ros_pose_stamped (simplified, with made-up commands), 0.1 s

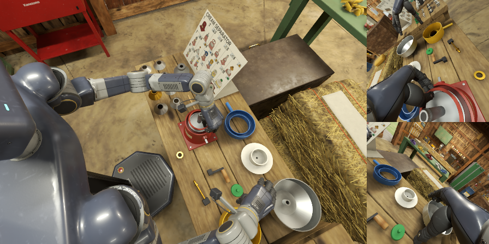R 423 -401 215, 25 0 -97, 97 0 25, 96, tips 15 -12 123, 21 106 124, 4 106 125, -13 107 122, -28 104 102. L 474 -103 169, 0 11 -99, 0 99 11, 2, tips 15 -37 124, 24 -54 125, 7 -54 125, -10 -41 59, -22 -40 54. Base. Camera 229 -263 864, 23 32 -92, 80 -60 -1
right_pose: {position: {x: 0.4228, y: -0.4008, z: 0.2154}, orientation: {x: 0.701, y: 0.702, z: 0.090, w: 0.091}}
right_gripper: {position: 0.0960}
right_thumb: {thumb_x: 0.0150, thumb_y: -0.0120, thumb_z: 0.1231}
right_index: {index_x: 0.0211, index_y: 0.1056, index_z: 0.1242}
right_middle: {middle_x: 0.0040, middle_y: 0.1063, middle_z: 0.1253}
right_ring: {ring_x: -0.0125, ring_y: 0.1067, ring_z: 0.1216}
right_little: {little_x: -0.0281, little_y: 0.1044, little_z: 0.1022}
left_pose: {position: {x: 0.4744, y: -0.1025, z: 0.1687}, orientation: {x: 0.001, y: -0.999, z: -0.053, w: 0.001}}
left_gripper: {position: 0.0018}
left_thumb: {thumb_x: 0.0155, thumb_y: -0.0374, thumb_z: 0.1241}
left_index: {index_x: 0.0235, index_y: -0.0543, index_z: 0.1252}
left_middle: {middle_x: 0.0067, middle_y: -0.0542, middle_z: 0.1253}
left_ring: {ring_x: -0.0102, ring_y: -0.0405, ring_z: 0.0594}
left_little: {little_x: -0.0216, little_y: -0.0402, little_z: 0.0537}
base: {forward: 0.0000, left: 0.0000, turn_left: 0.000}

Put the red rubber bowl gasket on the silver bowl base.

right_pose: {position: {x: 0.4229, y: -0.4008, z: 0.2153}, orientation: {x: 0.701, y: 0.702, z: 0.090, w: 0.092}}
left_pose: {position: {x: 0.4752, y: -0.1025, z: 0.1585}, orientation: {x: 0.001, y: -0.999, z: -0.053, w: 0.004}}
left_gripper: {position: 0.0000}
left_thumb: {thumb_x: 0.0153, thumb_y: -0.0430, thumb_z: 0.1229}
left_index: {index_x: 0.0228, index_y: -0.0510, index_z: 0.1241}
left_middle: {middle_x: 0.0064, middle_y: -0.0516, middle_z: 0.1239}
left_ring: {ring_x: -0.0099, ring_y: -0.0404, ring_z: 0.0600}
left_little: {little_x: -0.0210, little_y: -0.0400, little_z: 0.0542}
